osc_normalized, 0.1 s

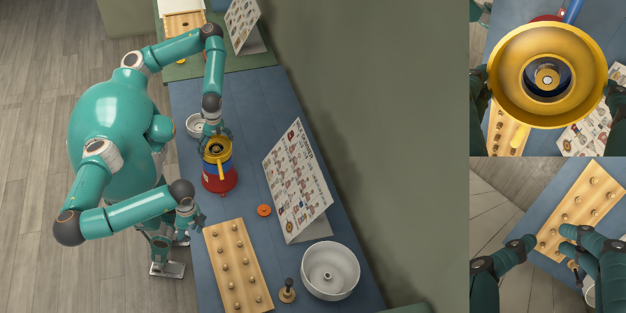R 331 -417 322, -1 1 -100, 50 87 0, 24, tips 0 -21 145, 12 20 146, -12 20 146. L 348 29 226, -1 0 -100, 80 60 -1, 122, tips 0 70 146, 12 -69 147, -12 -69 147. Base. Camera 566 -1019 1470, -9 62 -78, 100 9 -4

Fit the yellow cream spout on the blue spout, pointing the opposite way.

[0.000, 0.000, 0.000, 0.000, 0.000, 0.000, 0.62, 0.000, 0.000, 0.000, 0.000, 0.000, 0.000, 0.000, 0.000, 0.000, 0.000, 0.003, -0.011, 0.000, 0.000, 0.000, -0.70, 0.000, 0.000, 0.000, 0.000, 0.000, 0.000, 0.000, 0.000, 0.000, 0.000, 0.000, 0.000]
